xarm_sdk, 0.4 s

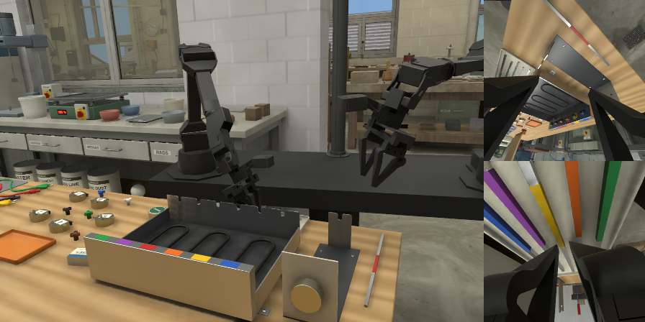R 355 -175 820, 14 48 -87, -99 14 -8, 15. L 489 93 991, 11 -35 -93, 96 28 1, 66. Camera 1230 69 1239, -91 -29 -28, -29 96 -5
right.set_servo_cartesian([354.7, -175.5, 819.9, -174.6, 29.5, -95.5])
right.set_gripper_position(193)
left.set_servo_cartesian([488.7, 93.3, 990.5, 179.6, 21.8, 106.4])
left.set_gripper_position(850)

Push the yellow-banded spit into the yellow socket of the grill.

right.set_servo_cartesian([356.0, -173.5, 819.9, -174.3, 29.7, -95.6])
right.set_gripper_position(13)
left.set_servo_cartesian([488.6, 93.3, 990.5, 179.7, 21.9, 106.5])
